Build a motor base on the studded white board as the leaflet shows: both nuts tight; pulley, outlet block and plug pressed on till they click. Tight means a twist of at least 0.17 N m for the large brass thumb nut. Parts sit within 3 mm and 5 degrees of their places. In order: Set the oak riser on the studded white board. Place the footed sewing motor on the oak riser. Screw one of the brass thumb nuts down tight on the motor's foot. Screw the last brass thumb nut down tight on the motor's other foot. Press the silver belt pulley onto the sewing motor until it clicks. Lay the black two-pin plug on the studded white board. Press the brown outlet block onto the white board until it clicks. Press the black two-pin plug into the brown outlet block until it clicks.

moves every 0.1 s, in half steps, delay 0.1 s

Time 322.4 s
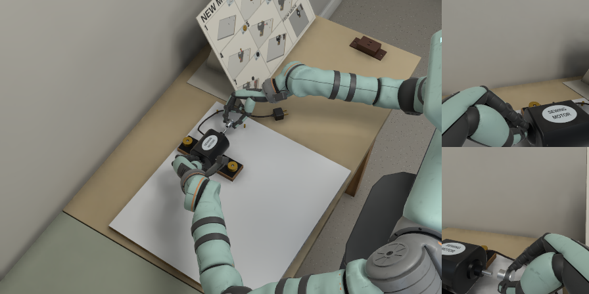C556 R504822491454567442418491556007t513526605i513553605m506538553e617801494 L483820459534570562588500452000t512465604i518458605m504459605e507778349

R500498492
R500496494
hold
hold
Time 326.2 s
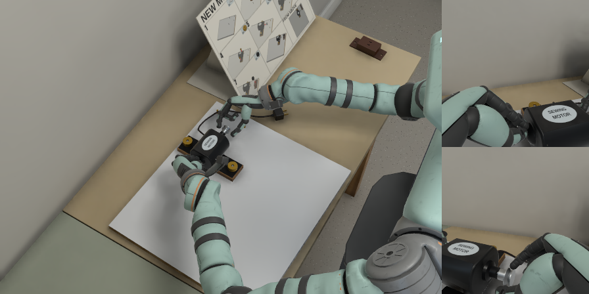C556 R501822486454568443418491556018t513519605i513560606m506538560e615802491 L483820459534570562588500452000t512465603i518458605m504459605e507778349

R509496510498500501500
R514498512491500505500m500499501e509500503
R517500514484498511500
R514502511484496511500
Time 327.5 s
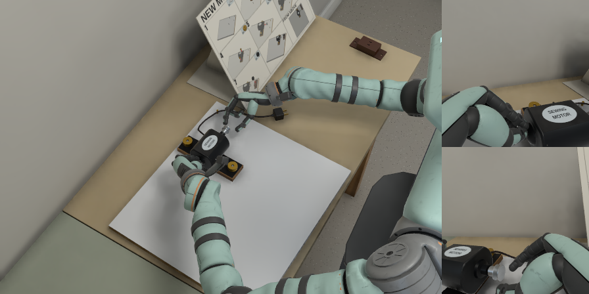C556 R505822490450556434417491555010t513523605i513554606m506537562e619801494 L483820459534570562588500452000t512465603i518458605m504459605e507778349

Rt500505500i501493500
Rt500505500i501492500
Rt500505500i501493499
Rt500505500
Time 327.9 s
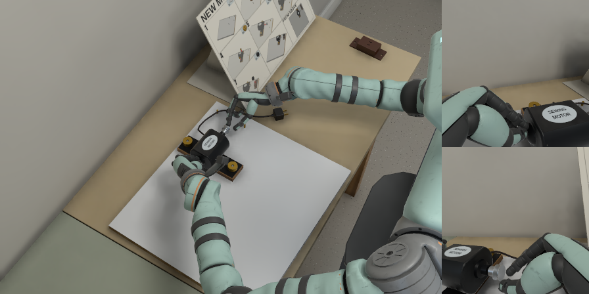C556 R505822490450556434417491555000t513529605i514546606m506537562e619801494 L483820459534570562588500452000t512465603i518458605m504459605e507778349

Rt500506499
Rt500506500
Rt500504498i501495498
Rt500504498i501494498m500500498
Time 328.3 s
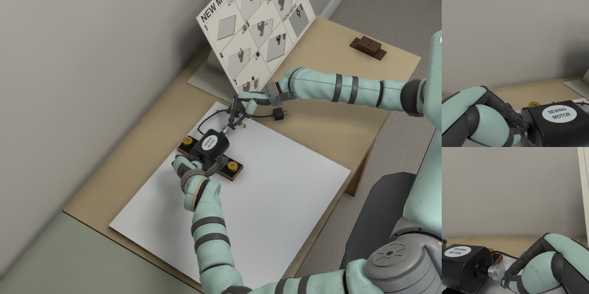C556 R505822490450556434417491555000t513534605i514544606m506537562e619801494 L483820459534570562588500452000t512465603i518458605m504459605e507778349

Rt501505498m500500497
hold
Rm500500497
hold
R499498498t500504499
R499498496498502501500i501496499 L505498503
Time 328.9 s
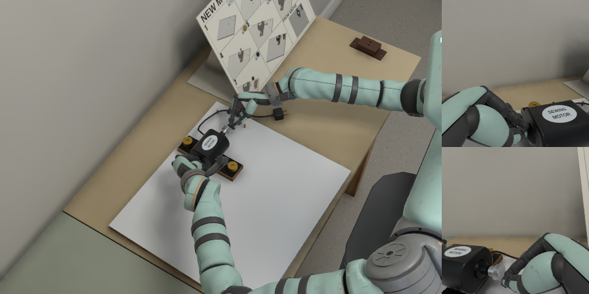C556 R505822490450556434417491555000t513534604i514542605m506537558e619801494 L483820459534570562588500452000t512465603i518458605m504459605e507778349

R498496494 L506498505
R495496491 L509500508i499504498m500502499
R492496488 L511500509t501494498i499506497
R492498488 L512500511
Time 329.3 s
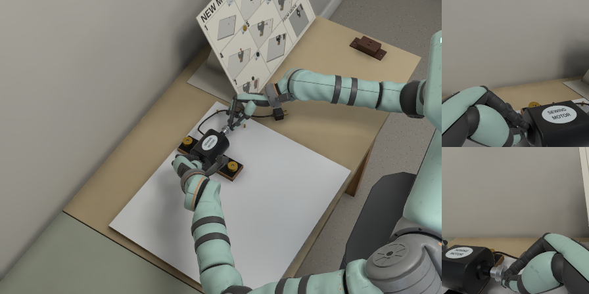C556 R504822488449556434418491556000t512533605i515542605m506537558e618802493 L483820459534570562588500452000t511465603i518458605m503459605e507778350

R491498484 Li499507497
R490498482t501504498i501498499 L512502511t503494499
R490498482i501499499
Rt500503499i500501500m500500501
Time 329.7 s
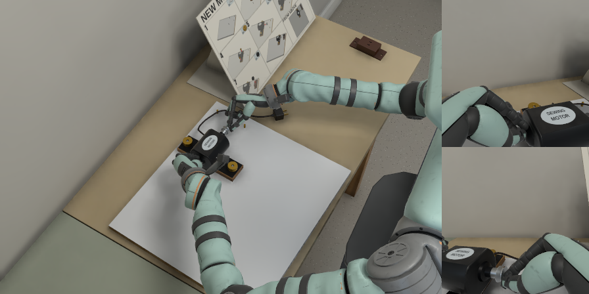C556 R503822488449556435418491556000t512532605i514541605m506537558e618802492 L483820460534571562588500452000t509465604i518458605m503459605e507778350

R492498481t500504499i500501500m500500502
Lt504493498i499505498
hold
Lt504491497i499507498
Rt500504498
Rm500500501 Lt505489496i499508497m501504498
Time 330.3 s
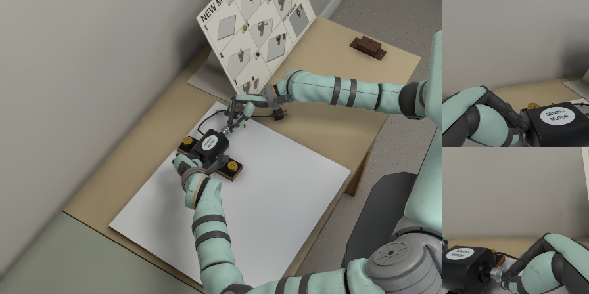C556 R503822488449556435418491557000t512532605i514540605m506537560e618802492 L483820460534571562588500452000t509464604i518459605m503458605e507778350

Ri501501500
Rt501505499i501500500m499500500 Lt505487495i499508496m500505497
Rm500500498 Li499509496
R493498485t500501499i500504501m500500499 L508504506t505492497i500504498m500501498
R497498490t500489500i499516502m500500501 L506502500t505508501i501488502m500487501
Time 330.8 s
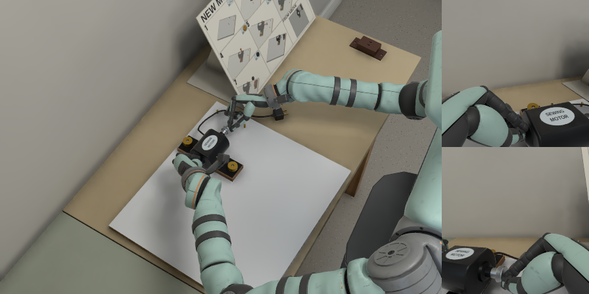C556 R503822488449556435418491557000t512532604i515540605m505537559e618802492 L483819460534571562588500452000t508464603i517459605m503458605e507778350

R504492501t500479500i499528502m500500503 L502496491t504524501i501476501m499475501
R514482512t500480500i498531501m500500503 L493486477t503528501i501473500m500476500e488484483
R522472525500496500500i499522497 L485474457i500478499m501483499
R526466530504494499500i499508498 L485466442i500490499
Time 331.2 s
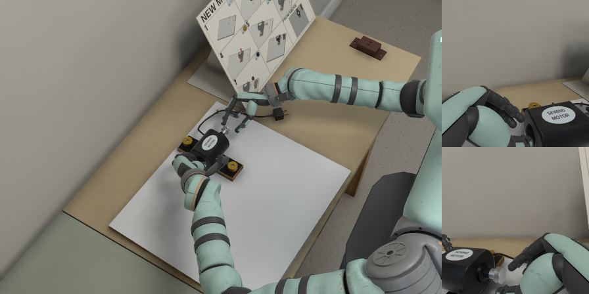C556 R505820490450556434417491556026t512513605i513566607m505536562e620800495 L482818456534570562587500452038t513486605i518436606m503434606e505775345

R525464526508488498500t500498500i500500499 L483462430t500504500
R523466520509482495500 L480458420
R517474514510476493500t500501500 L479456416
R513486509514470492500t501501500 L479458416
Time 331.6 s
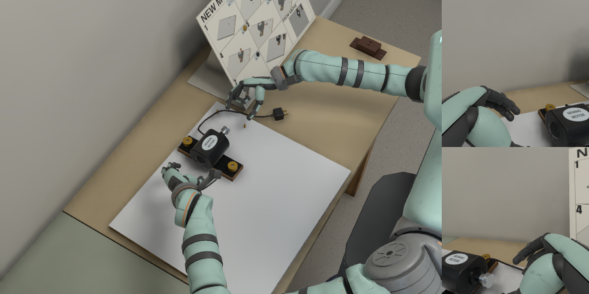C556 R510814495457560433413491548031t512509604i513569605m505536562e622796502 L478811443534570562588500452050t513492604i518430605m504429605e503769333

R512492507517468493500i500499500 L481460422
R514494506519468494500t501501500 L484464432
R514496506519468494500t500501500 L489472449
R514496506517468495500 L494480466
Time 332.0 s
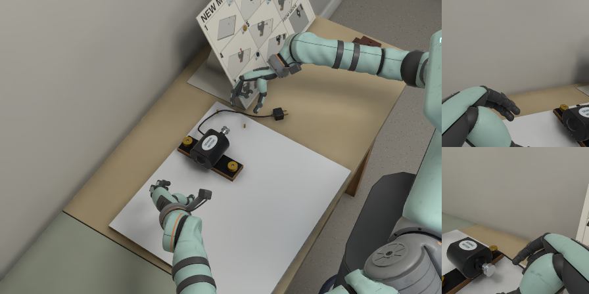C556 R514813497478571434403491522029t513510604i513568605m505536562e617788509 L473802425534570562588500452050t513492604i518430605m504429605e503756317

R514496506518466497500 L499488482
R514496506518468499500
R514496506519468501500
R514496504519468501500
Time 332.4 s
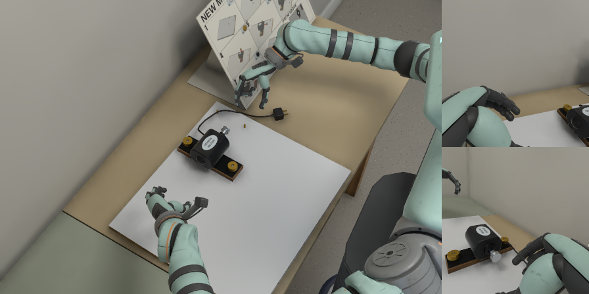C556 R517813499495580441400491497029t513511604i513568605m505536562e613784511 L473801421534570562587500451050t513492604i518430605m504429605e504754315

R514496504519468501500
R516498504520468502500
R516496504520468504500
R516498504518468505500
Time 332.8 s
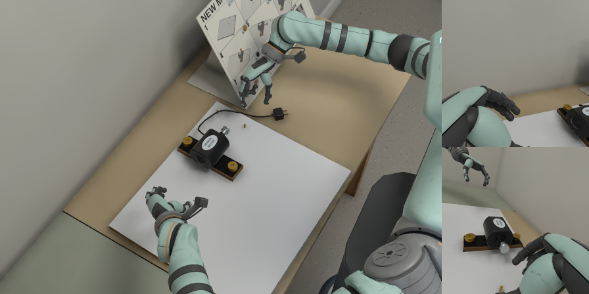C556 R520814501507588454405492471029t513511604i513568605m505536562e609780513 L473801421534570562587500451050t513492604i518430605m504429605e504754315

R516498504518468505500
R518500503516468506500
R516500504517468507500
R516500504517468509500
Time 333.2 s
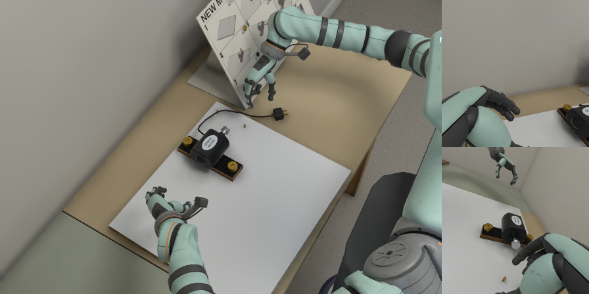C556 R524814502512594468415493448029t513511604i513568605m505536562e607778513 L473801421535570562587500451050t513492604i518430605m504429605e504754315

R518500505516468510500
R518500505514468511500
R518500505514468512500
R518502503514468512500
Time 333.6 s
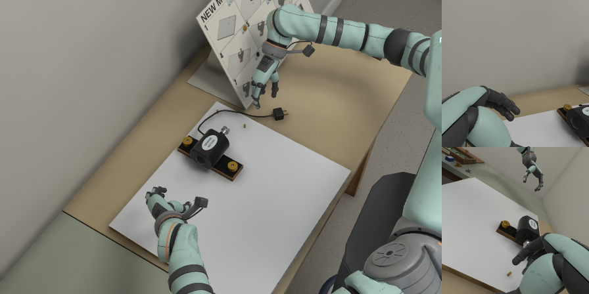C556 R527815504510598483431494428029t513511604i513568605m505536562e608778514 L473801421535570562587500451050t513492604i518430605m504429605e504754315

R520502502512468513500
R520502504510468514500
R518504505511468516500
R518504505511468516500
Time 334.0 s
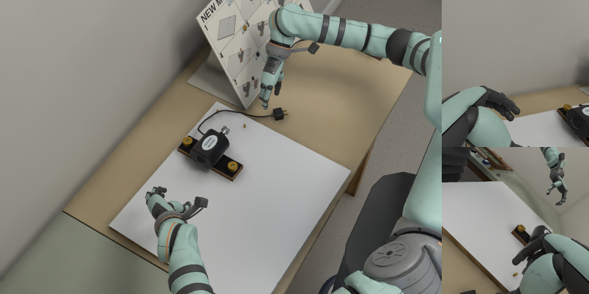C556 R531816505502600493452495413029t513511604i513568605m505536562e609778514 L473801421535570562587500451050t513492604i518430605m504429605e504754315

R518504505509468516500e504512493
R518504505507468517500
R520504504507470517500
R521504506507470517500
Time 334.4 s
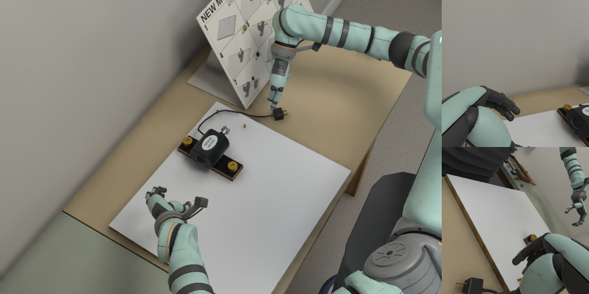C556 R534818507490599499475496403029t513511604i513568605m505536562e612781513 L473801421535570562587500451050t513492604i518430605m504429605e504754315

R519506507505468517500
R519506507503468518500
R519506507501468518500
R519506507501468518500
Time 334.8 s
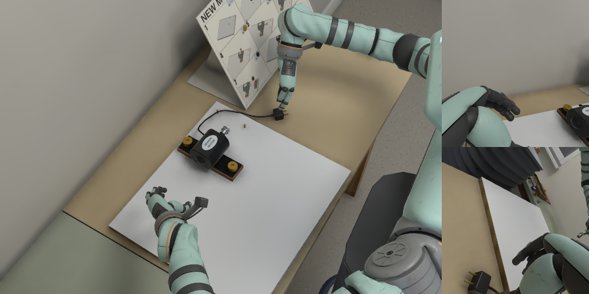C556 R537820509476597498499498400029t513511604i513568605m505536562e614782513 L473801421535570562587500451050t513492604i518430605m504429605e504754315

R519506507501470516500
R516504506500476515500
R512502505499482511500
R509500502500486508500
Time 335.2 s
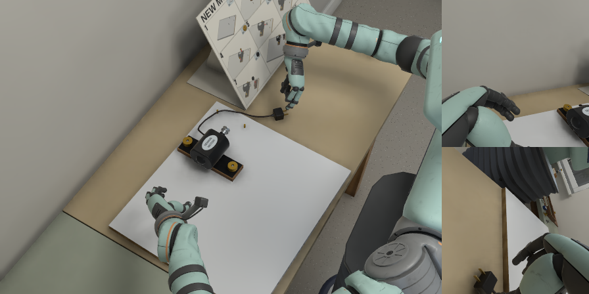C556 R540821510466594492520499402029t513511604i513568605m505536562e616783512 L473801421535570562587500451050t513492604i518430605m504429605e504754315

R504500501
R502498499
R502496499500500500500
hold
hold
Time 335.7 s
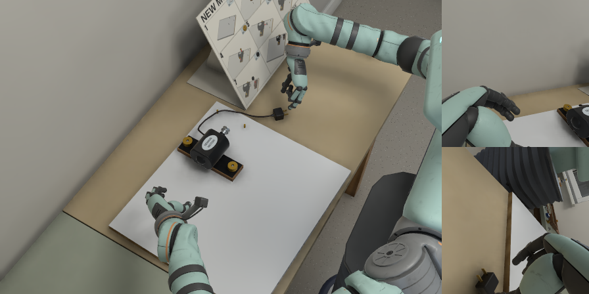C556 R541821510463593491525500403029t513511604i513568605m505536562e616783512 L473801421534570562587500451050t513492604i518430605m504429605e504754315

hold
hold
R501496498
L504498499
R501498498
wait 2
R499504498
R496510495500498500500
R492518494
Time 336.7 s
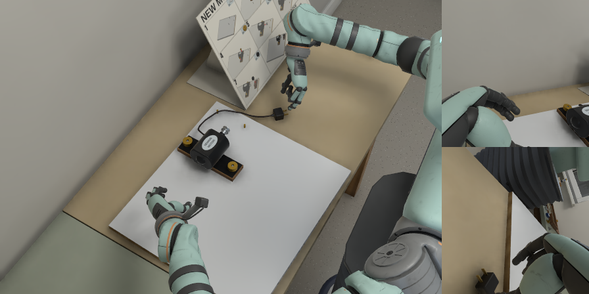C556 R541822510463593491525500403029t513511604i513568605m505536562e616784512 L473801421534570562587500451050t513492604i518430605m504429605e504754315

R490526495
R489530493
R488532493
R490528495
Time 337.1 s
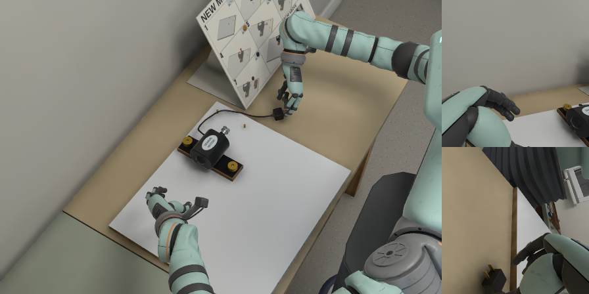C556 R538829509464593490526500403029t513511604i513568605m505536562e612787509 L473801421535570562587500451050t513492604i518430605m504429605e504754315

R492522494
R495514497
R498508499
hold
